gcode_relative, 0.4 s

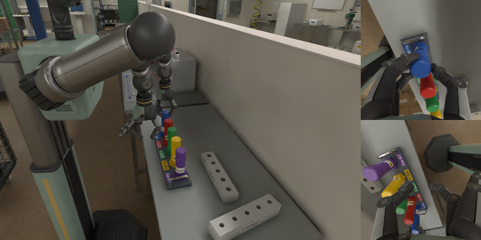R 322 -84 220, 0 0 -100, -100 10 0, 29, tips 0 -24 145, 23 101 131, 0 23 147, -23 103 129. L 405 220 164, 0 0 -100, 99 -16 0, 37, tips 0 28 145, 23 -13 146, 0 -27 146, -23 -15 146. Base. Camera 389 -840 721, 8 87 -49, 100 -8 2

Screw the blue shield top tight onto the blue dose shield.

T1 G91 G1 X0.0 Y0.0 Z0.0 A0.0 B0.0 C0.0 S29.6
T2 G91 G1 X0.1 Y-1.2 Z-0.3 A0.3 B0.6 C-46.6 S22.6
